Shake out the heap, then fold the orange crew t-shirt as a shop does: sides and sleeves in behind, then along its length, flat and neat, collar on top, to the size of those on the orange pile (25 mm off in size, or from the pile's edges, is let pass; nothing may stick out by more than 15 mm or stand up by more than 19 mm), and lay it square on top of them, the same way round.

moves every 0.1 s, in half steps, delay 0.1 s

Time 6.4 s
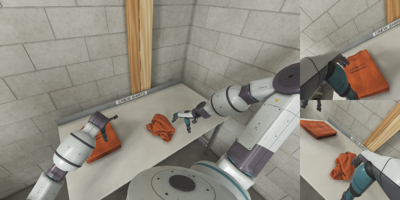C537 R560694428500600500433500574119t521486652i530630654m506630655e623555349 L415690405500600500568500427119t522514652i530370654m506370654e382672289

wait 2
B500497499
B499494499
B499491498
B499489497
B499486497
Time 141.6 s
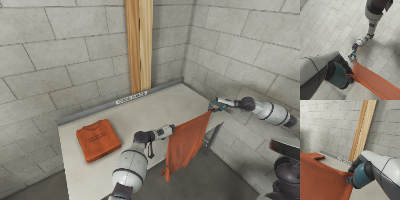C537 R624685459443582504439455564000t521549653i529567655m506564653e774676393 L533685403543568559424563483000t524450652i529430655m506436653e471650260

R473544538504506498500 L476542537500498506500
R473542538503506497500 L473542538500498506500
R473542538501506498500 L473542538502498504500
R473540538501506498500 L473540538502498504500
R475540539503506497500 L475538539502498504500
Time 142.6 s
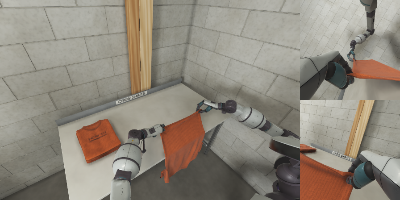C537 R611706480448585510442457569000t521549653i529567655m506564653e752703404 L520706424538570561421558483000t524450652i529430655m506436653e471659280

R470532545498506490500 L470532545e507508551
R471530546498506490500 L471530546
R468532547498506490500 L470534545500498503500
R467526548496506492500 L468528547500498503500
R467526548498506490500 L467530548
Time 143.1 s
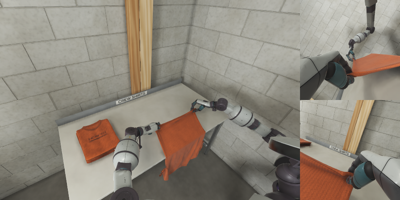C537 R603715492456589509442464573000t521549653i529567655m506564653e737710411 L513714436537570561420557482000t524450652i529430655m506436653e474663293

R469526549499506492500 L469528549
R466526550499506492500 L467526551499498502500
R464526551498506490500 L467524551
R464522551498506490500 L467524551500498503500
R468520547498506493500 L468524547
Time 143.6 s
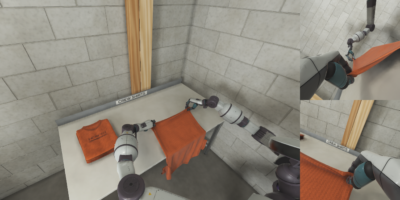C537 R595722506464593508443471577000t521549653i529567655m506564653e721712418 L504722449536571561420557481000t524450652i529430655m506436653e479668308

R472516542498504493500 L471518544
R476512535500504494500 L476514535497498503500e522500548
R482508527500504494500 L484510525
R491504513 L491504513
hold
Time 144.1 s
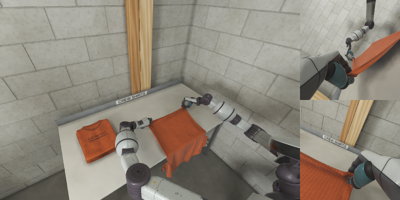C537 R589726515469595507444476580000t521549653i529567655m506564653e708711423 L498726459535572560419556480000t524450652i529430655m506436653e486671321

hold
R500498500
hold
hold
hold
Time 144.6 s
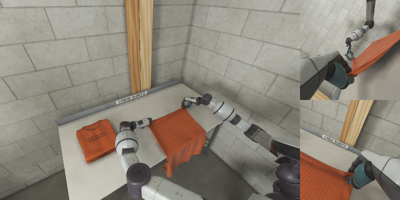C537 R589726515469595507444476580000t521549653i529567655m506564653e707711423 L498726459534572560419555480000t524450652i529430655m506436653e486671322

L500500500502500501500
hold
hold
hold
B503500500
B512500500
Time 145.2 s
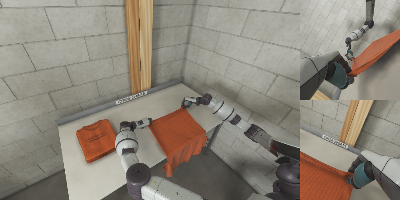C537 R589726515469595507444476580000t521549653i529567655m506564653e707711423 L498726459534572561419555480000t524450652i529430655m506436653e486671322

B525500500
B538500500
B549500500
B558500500
L497502503 B564500500
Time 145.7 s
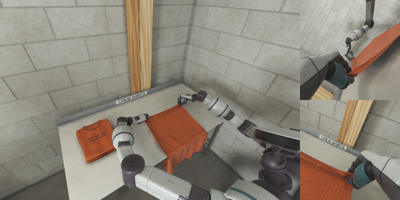C537 R580725530469595507444476580000t521549653i529567655m506564653e700711435 L489726473534572561419555480000t524450652i529430655m506436653e478671334

B566500499
B565500499
B562500500
B556500500
B548500500
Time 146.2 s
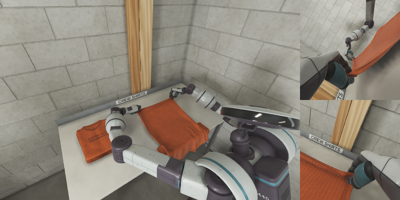C537 R562726559469595507444476580000t521549653i529567655m506564653e682711464 L472726503534572561419555480000t524450652i529430655m506436653e461671363

B537500500
B524500500
B510500500
hold
hold
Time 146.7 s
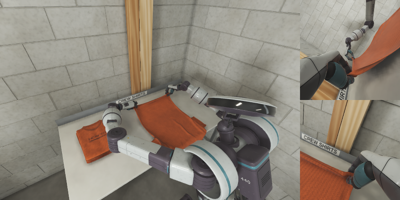C537 R554726571470595507444477580000t521549653i529567655m506564653e673711478 L464727515534572560419555480000t524450652i529430655m506436653e452671378

B501500500
hold
hold
hold
hold
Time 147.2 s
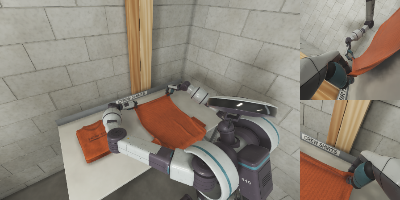C537 R554726571470595507444476580000t521549653i529567655m506564653e673711478 L464726515534572561419555480000t524450652i529430655m506436653e452671377

hold
L500500500
hold
hold
hold
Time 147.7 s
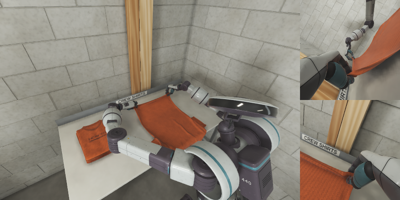C537 R555726571469595507445476580000t521549653i529567655m506564653e673711478 L464726515534572561419555480000t524450652i529430655m506436653e452671378

hold
hold
hold
R495506506497500497500 L496506505497496500500
R490510512494500495500 L494512510496492499500
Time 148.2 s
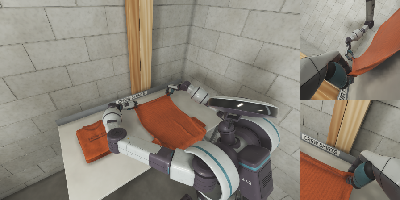C537 R555726571470595507444476580000t521549653i529567655m506564653e673711478 L464726515534572561419555480000t524450652i529430655m506436653e452671378

R487514518492502491500 L490516518496490499500
R486520522489502488500t503523491 L488520521494486498500
R484522525488502487500 L488522521494484498500
R482524524488502487500 L486524520493482496500
R483522523489502485500 L489524519493482496500
